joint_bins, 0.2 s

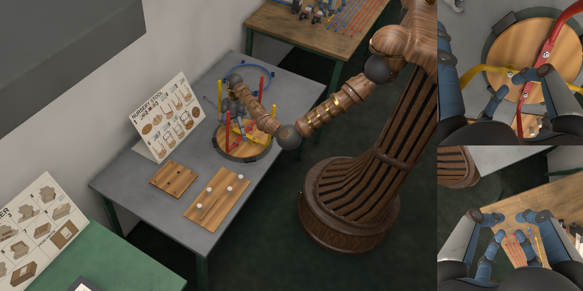R joints 83 87 -83 117 91 -98 98, 539 -487 388, 0 0 -100, 43 -90 0, 40, tips 0 -30 179, 30 0 179, 0 30 179, -29 0 178. L joints 58 51 -84 91 51 -95 87, 683 345 86, 0 1 -100, -53 -84 -1, 16, tips 0 18 163, 145 0 159, 0 -17 163, -145 0 159. Torso joints 377. Base. Camera -42 1617 1579, 35 -55 -75, -84 -54 1

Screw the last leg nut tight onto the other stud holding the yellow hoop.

128 128 128 128 128 128 128 52 128 128 128 128 128 128 128 128 128 128 128 128 123 129 123 124 122 127 142 21 128 128 128 128 128 128 128 128 128 128 128 128 128 128 128 128
